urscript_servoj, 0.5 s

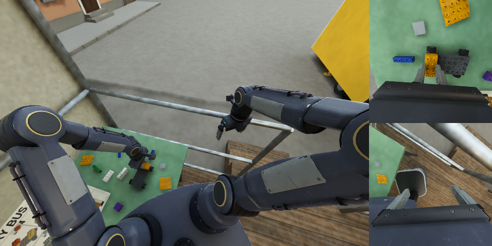R joints 20 -8 2 122 -21 61 -8, 290 -341 295, 0 0 -100, 0 -100 0, 110. L joints -8 51 6 116 -56 29 -61, 386 101 67, 0 -1 -100, -81 59 -1, 25. Torso joints 538. Base. Camera 42 -26 805, 58 -21 -79, -34 -94 0
servoj([0.3430, -0.1313, 0.0343, 2.1236, -0.3752, 1.0704, -0.1401]) # right
rq_move(0) # right
servoj([-0.1380, 0.8844, 0.0995, 2.0286, -0.9789, 0.5070, -1.0700]) # left
rq_move(198) # left
set_torso([0.538])
set_base([0.000, 0.000, 0.0000])

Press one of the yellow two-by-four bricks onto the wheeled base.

servoj([0.3422, -0.1295, 0.0356, 2.1205, -0.3751, 1.0733, -0.1385]) # right
servoj([-0.1365, 0.9170, 0.0786, 2.0224, -0.9975, 0.4852, -1.0595]) # left
rq_move(255) # left
set_torso([0.537])
set_base([0.000, 0.000, -0.0005])
